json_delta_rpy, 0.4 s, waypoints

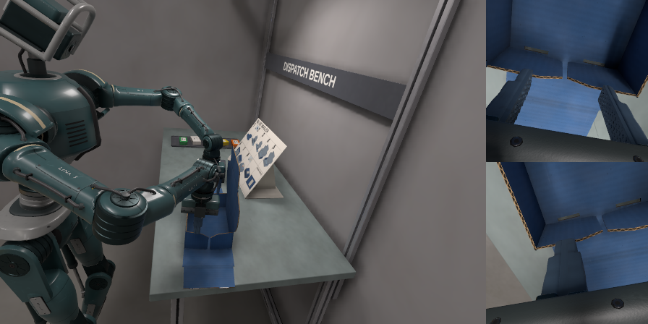R 468 -121 87, -5 -2 -100, 100 -3 -5, 0. L 509 129 81, -1 0 -100, -100 0 1, 72. Base. Camera 442 -797 648, 19 89 -41, 98 -14 14

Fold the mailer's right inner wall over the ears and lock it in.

{"right": {"position": {"x": 15.4, "y": -35.2, "z": 14.7}, "rotation": {"roll": -0.2, "pitch": -2.5, "yaw": -15.4}}, "left": {"position": {"x": 0.8, "y": -0.6, "z": -13.1}, "rotation": {"roll": 0.3, "pitch": 0.2, "yaw": 0.0}}}
